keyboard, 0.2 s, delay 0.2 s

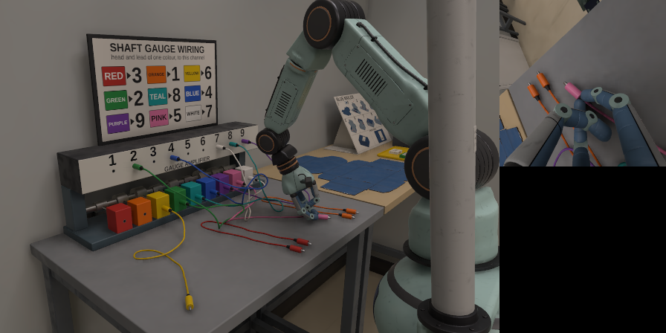R 189 431 1017, 49 86 -11, -85 50 18, 13, tips 0 27 100, 9 0 143, -8 -1 142. Base. Camera 1295, 0 27 96, 100 -1 0

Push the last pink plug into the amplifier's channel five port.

> a7 r31 w1 q5 x13
